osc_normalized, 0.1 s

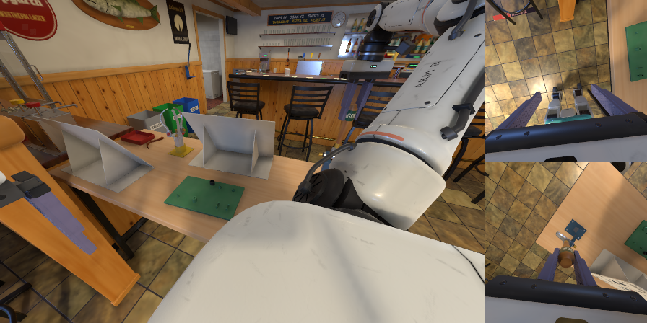R -4 -738 1206, 0 0 -100, 86 51 0, 35. L 372 -32 1157, 0 0 -100, 0 -100 0, 128. Base. Head -66 34. Camera 106 -81 1395, 34 -75 -57, -91 -41 0

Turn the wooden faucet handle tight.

[0.000, 0.000, 0.000, 0.001, 0.000, -0.006, 0.22, 0.000, 0.000, 0.000, 0.000, 0.000, 0.000, -1.00, 0.000, 0.000, 0.000, 0.000, 0.000]
